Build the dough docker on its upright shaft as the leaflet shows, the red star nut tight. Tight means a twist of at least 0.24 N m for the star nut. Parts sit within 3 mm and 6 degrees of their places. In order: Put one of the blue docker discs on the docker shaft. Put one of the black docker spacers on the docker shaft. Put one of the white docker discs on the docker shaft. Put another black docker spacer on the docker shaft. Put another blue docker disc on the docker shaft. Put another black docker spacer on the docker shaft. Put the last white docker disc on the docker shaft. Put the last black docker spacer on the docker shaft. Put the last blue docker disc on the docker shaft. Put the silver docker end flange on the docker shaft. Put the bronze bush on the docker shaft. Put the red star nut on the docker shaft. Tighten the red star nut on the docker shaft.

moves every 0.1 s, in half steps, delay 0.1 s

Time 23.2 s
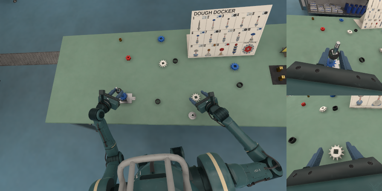C571 R550759335460562568586500551075e613723235 L435731337534555576591500459032e430749239

R500528504 L500578498
R502530504 L500560498
R500528502 L500536500
R500516500 L500514500
L500504500
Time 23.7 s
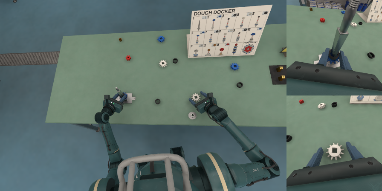C571 R550765336460562568586500551075e611726235 L435748337534555576591500459032e433753231

hold
R500500500500500500460
R500500500500500500460
R500500500500500500460
R500500500500500500460
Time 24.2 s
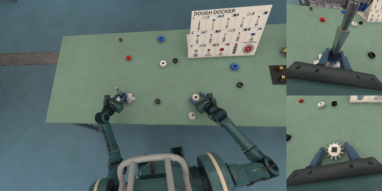C571 R550766336460562568586500551060e611726234 L435749337534555576591500459032e433753231

R500500500500500500490
R500500500500500500490
R500500500500500500490
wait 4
L500500500500500500516
hold
hold
hold
